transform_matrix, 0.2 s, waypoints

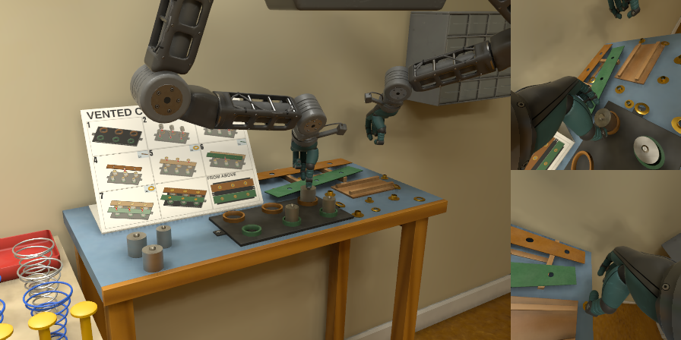R 357 -315 111, 0 -1 -100, 98 -21 1, 21, tips 16 22 106, 17 72 107, 6 43 74, -10 40 66. L 224 -34 73, 0 -1 -100, -94 34 0, 51, tips 15 -14 124, 24 -80 125, 6 -80 125, -10 -40 66. Base. Camera -888 511 500, 89 -32 -31, -34 -94 0
right matrix: 0.212 0.977 0.004 0.357 0.977 -0.212 -0.009 -0.315 -0.008 0.006 -1.000 0.111; gripper: 0.021; thumb: 0.016 0.022 0.106; index: 0.017 0.072 0.107; middle: 0.006 0.043 0.074; ring: -0.010 0.040 0.066
left matrix: -0.345 -0.939 -0.004 0.224 -0.939 0.345 -0.012 -0.034 0.012 0.000 -1.000 0.073; gripper: 0.051; thumb: 0.015 -0.014 0.124; index: 0.024 -0.080 0.125; middle: 0.006 -0.080 0.125; ring: -0.010 -0.040 0.066
base: 0.000 0.000 0.000

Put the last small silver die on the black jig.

right thumb: 0.016 0.022 0.107
left matrix: -0.333 -0.943 -0.005 0.220 -0.943 0.333 -0.008 -0.017 0.009 0.002 -1.000 0.112; gripper: 0.050; middle: 0.007 -0.080 0.125; ring: -0.010 -0.040 0.065
